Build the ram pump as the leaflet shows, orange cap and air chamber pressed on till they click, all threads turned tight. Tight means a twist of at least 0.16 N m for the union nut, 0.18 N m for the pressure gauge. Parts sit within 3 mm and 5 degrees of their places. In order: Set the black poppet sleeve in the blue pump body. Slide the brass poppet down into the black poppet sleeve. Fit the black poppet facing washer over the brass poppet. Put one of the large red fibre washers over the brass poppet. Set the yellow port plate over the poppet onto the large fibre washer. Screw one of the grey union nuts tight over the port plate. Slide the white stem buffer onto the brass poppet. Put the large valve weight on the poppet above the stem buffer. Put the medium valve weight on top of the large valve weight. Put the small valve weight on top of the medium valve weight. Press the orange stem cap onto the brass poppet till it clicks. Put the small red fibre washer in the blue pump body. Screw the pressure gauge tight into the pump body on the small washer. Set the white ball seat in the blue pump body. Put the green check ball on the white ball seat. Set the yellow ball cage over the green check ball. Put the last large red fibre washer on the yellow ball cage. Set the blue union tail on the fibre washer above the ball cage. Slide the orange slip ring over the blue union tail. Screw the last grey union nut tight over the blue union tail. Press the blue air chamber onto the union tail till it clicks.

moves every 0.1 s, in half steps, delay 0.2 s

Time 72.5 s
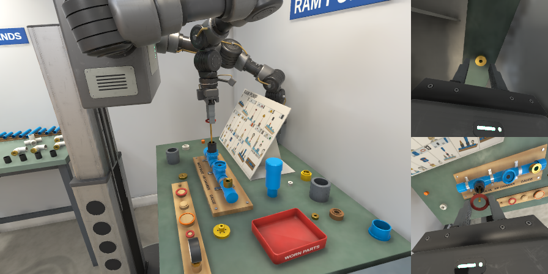C523 R501571455500600500517500401040e535476412 L576618509500600500598500522043e525514518

R500566500
R500570500
R500566498
R500550498
R500532500
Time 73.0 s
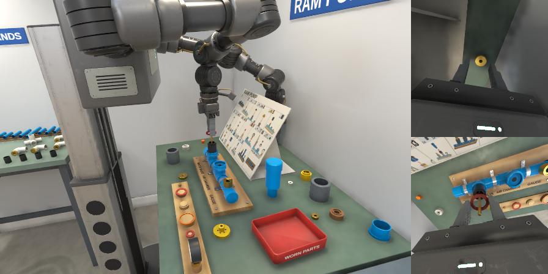C523 R501585455500600500517500401040e535488414 L576618509500600500598500522043e525514518

R500516500
hold
R500500500
hold
hold
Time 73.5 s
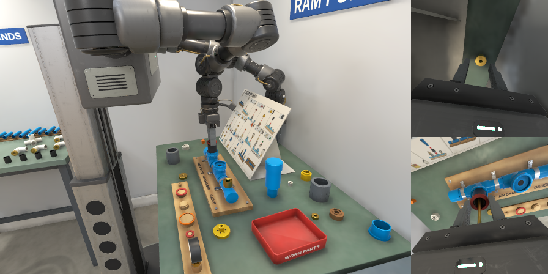C523 R501593455500600500517500401040e535494414 L576618509500600500598500522043e525514518

R500498500500500500514
hold
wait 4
R500490500
R500470500
R500444500e502448498
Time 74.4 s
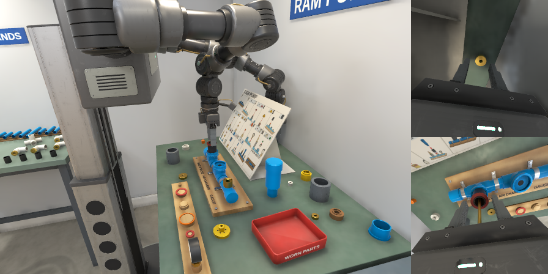C523 R501593455500600500517500401054e535494414 L576618509500600500598500522043e525514518

R498422500
R499414496
R498414488
R502434463498500500479
R504464433
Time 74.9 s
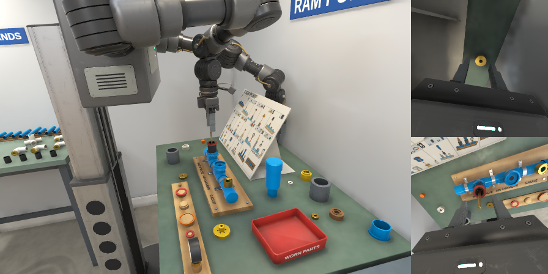C523 R501576455500600500517500401054e535481413 L576618509500600500598500522043e525514518

R506496408
R504522396500498500500
R506540392e531528423
R506548392500498500500
R504552394
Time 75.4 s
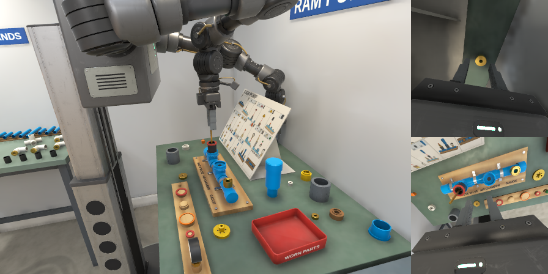C523 R502572435500600500518500402033e540476399 L576618509500600500598500522043e525514518

R503554398500498500500
R505556400
R505560400498498500500
R505562400498498500500
R505564400
